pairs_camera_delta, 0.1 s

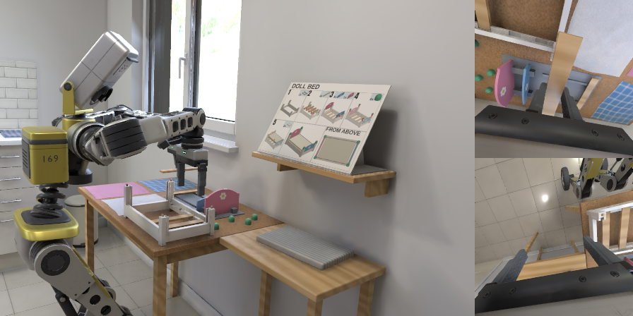R -142 87 1169, -6 98 18, -60 -17 78, 110. L -253 49 1709, 9 96 28, -60 -18 78, 29. Base. Camera 547, 6 -98 -18

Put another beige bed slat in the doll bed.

R: position x=+0 y=+0 z=+0 | L: position x=-11 y=+9 z=-52 rotation rx=-0.3 ry=+0.0 rz=+0.1 grip=-9 | base forward=+0 left=+0 turn_left=+0.0
